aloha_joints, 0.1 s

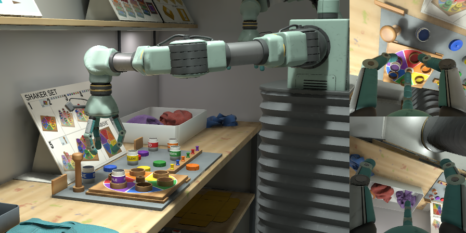R joints -27 133 28 114 -81 84 105, 409 -324 306, 0 0 -100, 0 100 0, 142, tips 0 -82 147, 71 41 147, -71 41 147. L joints 84 64 -88 73 -124 104 -57, 508 519 125, 0 -1 -100, 84 -54 1, 51, tips 0 34 147, 29 -17 147, -29 -17 147. Torso joints 398. Base. Camera -368 1642 447, 49 -86 -16, -87 -50 0
[1.463, 1.121, -1.528, 1.276, -2.162, 1.809, -0.988, 0.36, 0.000, 0.034, 0.147, 0.029, -0.017, 0.147, -0.029, -0.017, 0.147, -0.472, 2.316, 0.497, 1.997, -1.418, 1.460, 1.839, 1.00, 0.000, -0.082, 0.147, 0.071, 0.041, 0.147, -0.071, 0.041, 0.147, 0.398, 0.000, 0.000, 0.000]

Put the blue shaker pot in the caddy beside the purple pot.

[1.496, 0.969, -1.547, 1.055, -2.164, 1.831, -1.097, 0.36, 0.000, 0.033, 0.147, 0.029, -0.017, 0.147, -0.029, -0.017, 0.146, -0.469, 2.315, 0.496, 2.001, -1.419, 1.461, 1.840, 1.00, 0.000, -0.082, 0.147, 0.071, 0.041, 0.147, -0.071, 0.041, 0.147, 0.398, 0.000, 0.000, 0.000]
